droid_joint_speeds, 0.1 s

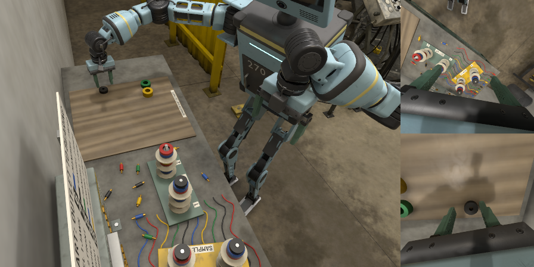R joints 112 58 -110 58 -78 74 -79, 546 -557 897, 1 2 -100, 97 -23 0, 53. L joints 141 39 -87 78 -71 115 -136, 506 268 1259, 0 0 -100, 0 100 0, 110. Torso joints 451. Base. Camera 1015 463 1755, -51 -44 -74, -72 69 9

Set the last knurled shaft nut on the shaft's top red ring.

[-0.06, -0.02, 0.01, -0.23, -0.01, 0.01, -0.29, 0.52, 0.00, 0.00, 0.00, 0.01, 0.00, 0.00, 0.00, 0.00, 0.000, 0.000, 0.000, 0.00]
